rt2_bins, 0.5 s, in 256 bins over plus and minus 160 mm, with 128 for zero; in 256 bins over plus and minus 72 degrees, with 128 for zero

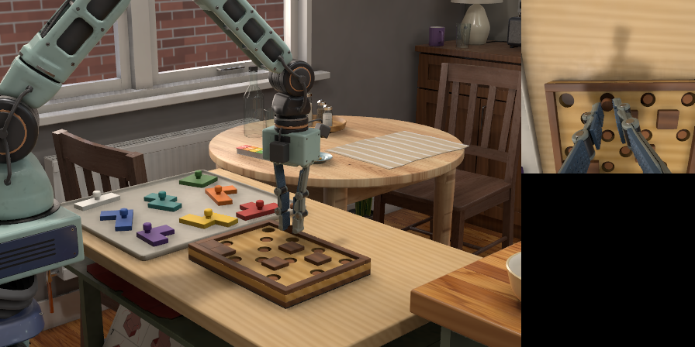R 506 -167 67, 0 0 -100, 25 -97 0, 19. Base. Camera -434 -1195 578, 62 73 -29, 76 -65 -1

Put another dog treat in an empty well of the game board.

0 128 128 114 128 128 128 228 128 128 128
